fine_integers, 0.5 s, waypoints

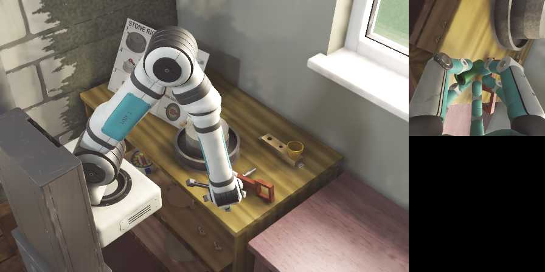R 389 -123 75, 50 47 -73, 84 -45 30, 25, tips 0 -26 145, 16 -5 142, 10 14 142, -11 15 142, -22 0 143. Base. Camera -381 -832 1199, 53 54 -66, 72 -70 0
38922,-12330,7515,-23311,-15901,-11092,2454,0,-2583,14548,1606,-517,14186,977,1357,14177,-1075,1475,14190,-2224,13,14336,0,0,0

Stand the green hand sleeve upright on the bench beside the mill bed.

39403,-9964,8481,-25101,-10502,-5943,2323,0,-2073,14377,1708,-574,14261,1019,1429,14254,-1119,1551,14266,-1668,-588,14230,-2,-2,0
